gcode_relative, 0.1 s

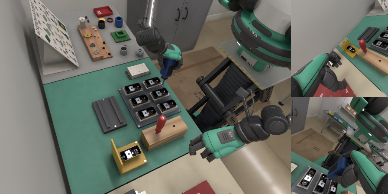R 359 -134 1006, -12 -3 -99, -99 6 11, 36, tips 12 21 124, 22 71 126, 4 73 126, -14 65 121, -27 67 109. L 444 238 1011, -1 -3 -100, -97 26 0, 54, tips 15 -12 124, 23 -81 125, 6 -81 126, -10 -40 66, -21 -40 59. Base. Camera 775 337 1584, -35 -49 -80, -89 45 11

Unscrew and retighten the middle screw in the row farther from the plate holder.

T1 G91 G1 X-0.7 Y-0.2 Z-0.8 A0.0 B0.0 C0.0 S20.5
T2 G91 G1 X0.0 Y0.0 Z0.0 A0.0 B0.0 C0.0 S53.9
